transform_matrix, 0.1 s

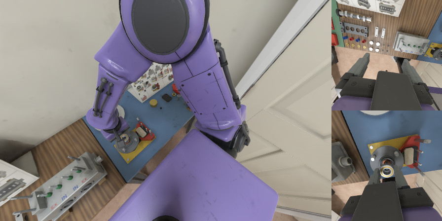R 380 -44 140, 0 0 -100, -1 -100 0, 41. L 420 429 379, 0 0 -100, 0 -100 0, 94. Base. Head -46 56. Camera 100 -51 659, 39 -40 -83, -72 -70 0
right matrix: 1.000 -0.006 0.001 0.380 -0.006 -1.000 0.000 -0.044 0.001 0.000 -1.000 0.140; gripper: 0.041
left matrix: 1.000 -0.001 0.001 0.420 -0.001 -1.000 0.000 0.429 0.001 0.000 -1.000 0.379; gripper: 0.094
base: 0.000 0.000 0.000
head: -0.800 0.982

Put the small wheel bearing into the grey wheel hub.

right matrix: 1.000 -0.005 0.001 0.380 -0.005 -1.000 -0.001 -0.044 0.001 0.001 -1.000 0.133; gripper: 0.001
left matrix: 1.000 -0.001 0.001 0.420 -0.001 -1.000 0.001 0.429 0.001 -0.001 -1.000 0.379
head: -0.798 0.981
